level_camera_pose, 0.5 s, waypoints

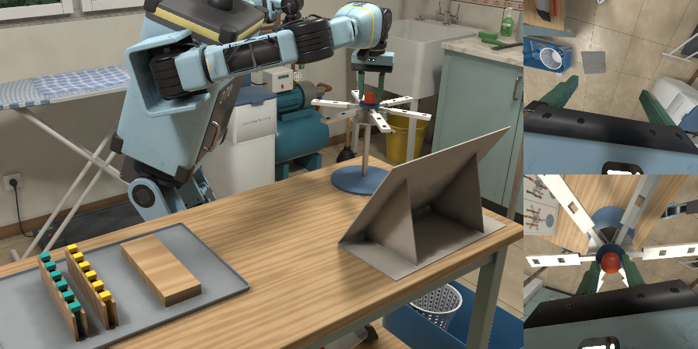R 306 497 1596, 0 100 0, -96 0 28, 41. L 107 531 2110, 0 100 0, -57 0 82, 110. Base. Camera 770, 0 42 91, 100 0 0
R576624649500600500404500528041 L527633778500600500443500582110 B500500500

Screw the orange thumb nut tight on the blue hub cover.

R576626649500600500400500502041
